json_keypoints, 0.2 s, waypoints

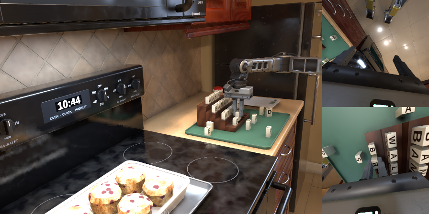R 408 -429 68, 0 0 -100, 66 -75 -1, 15. L 280 -12 276, 0 0 -100, 0 100 0, 110. Camera 1006 612 470, -22 -93 -29, -97 25 -6
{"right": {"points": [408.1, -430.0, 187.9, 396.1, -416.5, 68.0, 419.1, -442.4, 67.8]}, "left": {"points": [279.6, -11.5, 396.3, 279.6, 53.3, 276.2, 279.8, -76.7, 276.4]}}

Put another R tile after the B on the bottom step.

{"right": {"points": [408.0, -430.1, 184.9, 401.0, -422.1, 65.0, 414.3, -437.1, 64.9]}, "left": {"points": [279.7, -11.2, 396.2, 279.5, 53.6, 276.1, 279.9, -76.4, 276.4]}}
